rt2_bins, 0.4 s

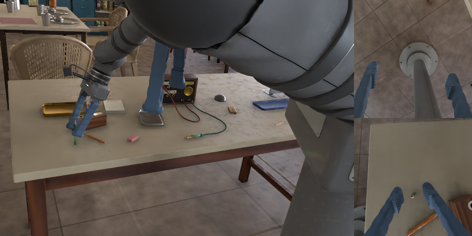R 680 -251 58, 33 28 -90, 64 -77 0, 37. L 383 71 336, 0 0 -100, -20 -98 0, 124. Camera 333 629 545, 4 -91 -42, -99 -10 11

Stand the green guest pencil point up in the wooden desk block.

0 128 128 128 128 129 128 255 128 128 128 128 128 128 0
